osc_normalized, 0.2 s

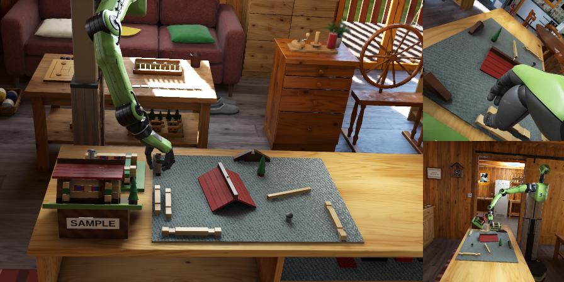R 188 -636 100, -5 0 -100, 100 4 -5, 24, tips 15 27 124, 24 67 125, 7 67 125, -10 40 66. Base. Camera 167 -2123 1036, 11 87 -49, 99 -8 8

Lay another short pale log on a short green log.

[0.000, -0.001, -0.123, 0.000, 0.000, 0.000, 0.50, 0.000, 0.000, 0.000, 0.000, 0.000, 0.000, 0.000, 0.000, 0.000, 0.000, 0.000, 0.000, 0.000, 0.000, 0.000]
